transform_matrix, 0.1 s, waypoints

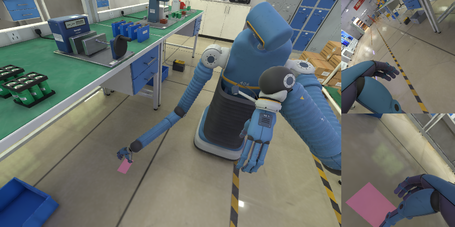R 622 -674 56, -1 0 -100, 3 -100 0, 76, tips 15 -3 142, 23 87 142, 6 87 142, -11 88 137. L 777 -35 768, 0 0 -100, -100 0 0, 116, tips 15 27 139, 23 -111 142, 6 -111 142, -10 -112 137. Camera 1154 -184 1181, -72 -21 -67, -35 93 8
right matrix: 0.999 0.032 -0.005 0.622 0.032 -0.999 0.002 -0.674 -0.005 -0.002 -1.000 0.056; gripper: 0.076; thumb: 0.015 -0.003 0.142; index: 0.023 0.087 0.142; middle: 0.006 0.087 0.142; ring: -0.011 0.088 0.137
left matrix: 0.002 -1.000 0.001 0.777 -1.000 -0.002 0.003 -0.035 -0.003 -0.001 -1.000 0.768; gripper: 0.116; thumb: 0.015 0.027 0.139; index: 0.023 -0.111 0.142; middle: 0.006 -0.111 0.142; ring: -0.010 -0.112 0.137

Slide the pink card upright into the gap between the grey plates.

right matrix: 1.000 0.025 -0.004 0.620 0.025 -1.000 -0.003 -0.679 -0.004 0.003 -1.000 0.049; thumb: 0.015 -0.004 0.142; index: 0.024 0.087 0.142
left matrix: 0.001 -1.000 -0.001 0.777 -1.000 -0.001 0.001 -0.036 -0.001 0.001 -1.000 0.767
